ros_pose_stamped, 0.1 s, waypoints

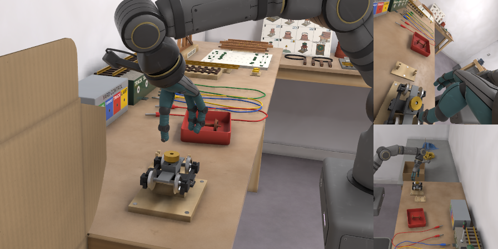R 445 158 133, 0 0 -100, -48 -87 0, 59, tips 12 4 105, 18 76 105, 3 75 105. Base. Camera 274 865 404, 21 -92 -34, -97 -23 5
pose: {position: {x: 0.4452, y: 0.1579, z: 0.1329}, orientation: {x: -0.968, y: 0.250, z: 0.000, w: 0.001}}
gripper: {position: 0.0592}
thumb: {thumb_x: 0.0117, thumb_y: 0.0036, thumb_z: 0.1046}
index: {index_x: 0.0175, index_y: 0.0761, index_z: 0.1053}
middle: {middle_x: 0.0033, middle_y: 0.0747, middle_z: 0.1055}
base: {forward: 0.0000, left: 0.0000, turn_left: 0.000}

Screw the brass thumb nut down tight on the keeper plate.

pose: {position: {x: 0.4069, y: 0.1429, z: 0.1682}, orientation: {x: -0.999, y: -0.044, z: 0.000, w: -0.002}}
gripper: {position: 0.0622}
thumb: {thumb_x: 0.0122, thumb_y: 0.0018, thumb_z: 0.1049}
index: {index_x: 0.0174, index_y: 0.0772, index_z: 0.1054}
middle: {middle_x: 0.0034, middle_y: 0.0763, middle_z: 0.1057}
base: {forward: -0.0010, left: 0.0007, turn_left: 0.000}
